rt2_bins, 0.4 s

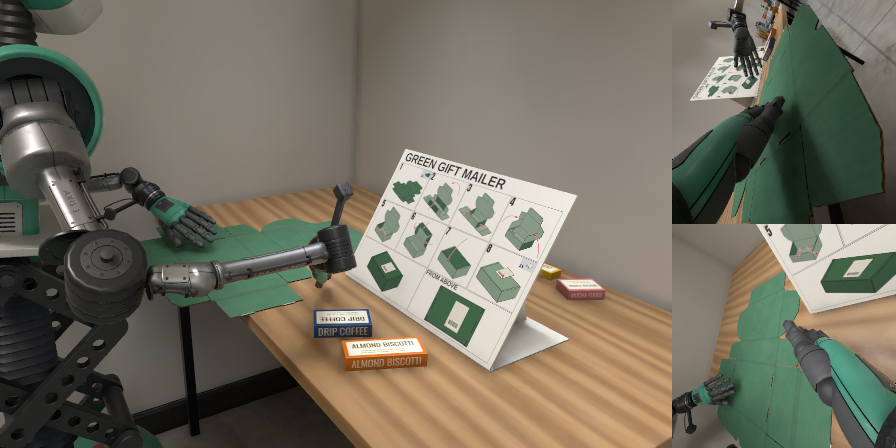R 437 -264 887, -37 91 -17, 83 24 -51, 28, tips 55 104 74, 26 141 100, 4 153 102, -18 145 97, -40 121 88. L 363 142 770, 49 -11 -86, -17 96 -22, 28, tips 56 -104 74, 26 -141 100, 5 -153 102, -17 -144 98, -40 -123 85. Base. Camera 10 -1130 1265, 49 81 -32, 85 -52 1

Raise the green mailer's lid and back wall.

0 149 136 135 170 199 97 181 128 128 128 128 128 128 128 128 128 128 128 128 128 128 128 132 131 117 131 115 121 184 128 128 128 128 130 130 128 128 128 128 128 128 128 128 128 128 128 128
